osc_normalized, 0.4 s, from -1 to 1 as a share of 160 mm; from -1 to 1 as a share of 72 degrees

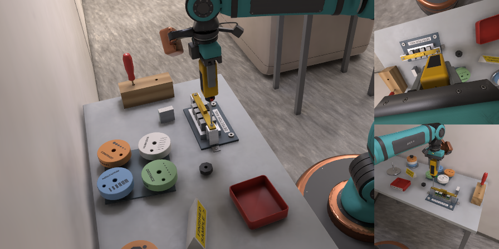R 502 -319 1083, -1 0 -100, 33 94 -1, 42. Camera 1033 424 1672, -40 -66 -63, -81 57 -9

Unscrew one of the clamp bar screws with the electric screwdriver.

[0.000, 0.000, 0.000, 0.000, 0.000, 0.000, 0.42]
